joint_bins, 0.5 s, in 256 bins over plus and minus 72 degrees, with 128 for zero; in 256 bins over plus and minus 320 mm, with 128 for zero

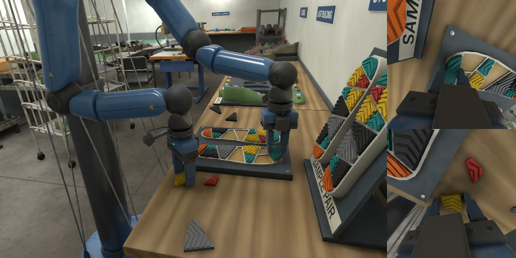R joints -4 -18 114 0 -96 -41, 320 -198 12, 0 0 -100, 71 -71 0, 61. L joints -29 38 47 0 -85 -48, 575 -58 44, 0 0 -100, -98 -22 0, 31. Torso joints 791. Base. Camera 525 -781 432, -25 88 -41, 97 26 -5

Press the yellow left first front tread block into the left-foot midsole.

128 128 127 128 129 128 93 128 129 122 128 132 128 55 128 128 128 128
